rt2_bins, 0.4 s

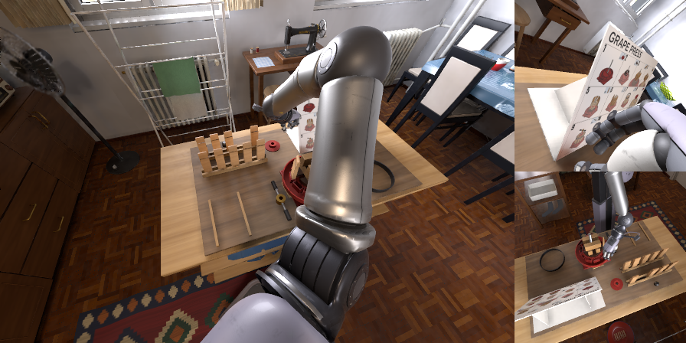R 414 -548 213, 4 -14 -99, -3 -99 14, 17, tips 13 24 105, 20 54 105, 5 54 105, -8 33 56. Base. Head -46 53. Camera 102 -56 684, 42 -43 -80, -72 -70 0

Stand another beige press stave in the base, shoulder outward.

0 129 128 127 133 131 127 200 128 128 128 128 128 128 128 128 128 128 128 128 128 128 128 128 128
